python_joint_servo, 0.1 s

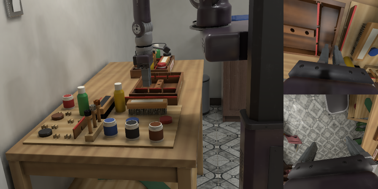R joints -7 -5 13 128 0 44 7, 312 -159 354, 0 0 -100, 0 100 0, 94. L joints 50 41 27 110 6 2 28, 259 424 88, 0 -1 -100, -99 11 0, 18. Torso joints 812. Base. Camera -994 297 480, 94 11 -33, 9 -99 -8
right.servo_j([-0.115, -0.096, 0.221, 2.243, 0.001, 0.776, 0.115])
right.gripper.move(0.094)
left.servo_j([0.871, 0.716, 0.475, 1.920, 0.112, 0.034, 0.481])
left.gripper.move(0.018)
torso.move(0.812)
base.move(0.000, 0.000, 0.000)

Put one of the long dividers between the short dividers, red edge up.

right.servo_j([-0.115, -0.096, 0.221, 2.243, 0.000, 0.775, 0.115])
left.servo_j([0.995, 0.684, 0.529, 1.906, 0.104, 0.026, 0.364])
